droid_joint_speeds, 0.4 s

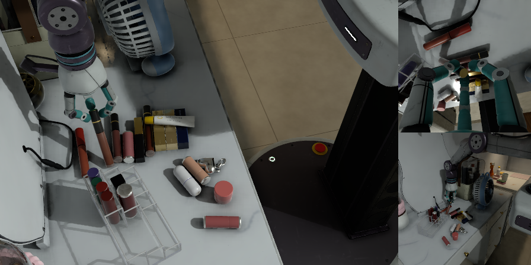R joints 1 75 58 47 141, 543 -5 86, 0 0 -100, -79 -62 0, 16, tips 0 -15 123, 12 7 122, -14 8 123. Torso joints 696. Camera 487 549 723, -14 -58 -80, -97 24 -1

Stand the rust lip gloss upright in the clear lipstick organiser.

[-0.01, -0.01, 0.02, 0.00, 0.01, 1.00, 0.000, 0.017, -0.007, -0.020, -0.012, -0.010, 0.023, -0.014, -0.011, 0.000]
